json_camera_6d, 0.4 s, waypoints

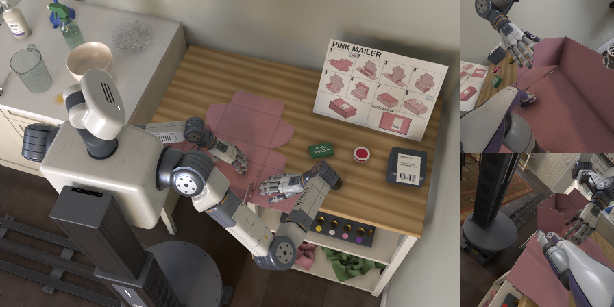R 205 163 1746, 5 52 85, -97 -19 18, 30, tips 56 104 74, 27 143 96, 4 153 102, -17 145 98, -39 121 88. L -8 54 1833, 11 52 85, -95 -21 25, 96, tips 15 13 122, 21 -104 125, 4 -107 126, -12 -107 121, -28 -105 102. Base. Camera 2399, -7 -52 -85
{"right": {"position": [0.205, 0.163, 1.746], "rotation": [-0.255, 0.830, -0.496, -0.966, -0.192, 0.176], "gripper": 0.030, "thumb": [0.056, 0.104, 0.074], "index": [0.027, 0.143, 0.096], "middle": [0.004, 0.153, 0.102], "ring": [-0.017, 0.145, 0.098], "little": [-0.039, 0.121, 0.088]}, "left": {"position": [-0.008, 0.054, 1.833], "rotation": [-0.304, 0.829, -0.469, -0.947, -0.208, 0.246], "gripper": 0.096, "thumb": [0.015, 0.013, 0.122], "index": [0.021, -0.104, 0.125], "middle": [0.004, -0.107, 0.126], "ring": [-0.012, -0.107, 0.121], "little": [-0.028, -0.105, 0.102]}, "base": [0.000, 0.000, 0.000]}

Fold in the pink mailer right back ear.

{"right": {"position": [0.245, 0.162, 1.736], "rotation": [-0.288, 0.823, -0.489, -0.957, -0.239, 0.162], "gripper": 0.030, "thumb": [0.055, 0.104, 0.074], "index": [0.026, 0.143, 0.097], "middle": [0.004, 0.154, 0.101], "ring": [-0.017, 0.145, 0.098], "little": [-0.040, 0.123, 0.085]}, "left": {"position": [-0.008, 0.061, 1.842], "rotation": [-0.306, 0.824, -0.477, -0.948, -0.219, 0.230], "gripper": 0.096, "thumb": [0.015, 0.007, 0.123], "index": [0.021, -0.106, 0.124], "middle": [0.004, -0.108, 0.127], "ring": [-0.012, -0.107, 0.121], "little": [-0.029, -0.105, 0.102]}, "base": [0.000, 0.000, 0.000]}
